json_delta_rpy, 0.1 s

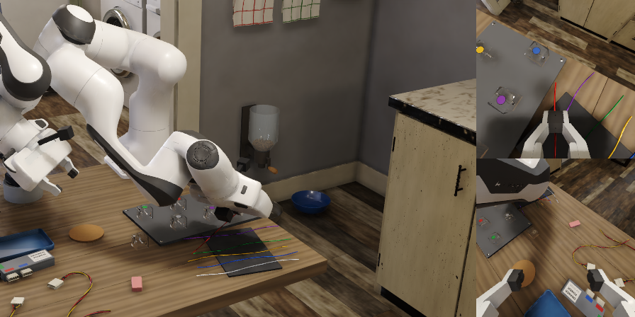R 345 -66 1072, 61 47 -64, 62 -79 1, 80. L 492 316 945, -25 60 -76, 92 39 1, 0. Camera 1770 -832 1823, -68 61 -40, 65 76 4

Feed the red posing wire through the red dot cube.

{"left": {"position": {"x": -6.5, "y": -3.7, "z": -1.0}, "rotation": {"roll": -0.2, "pitch": -0.1, "yaw": 4.0}, "grip": 0.02}}
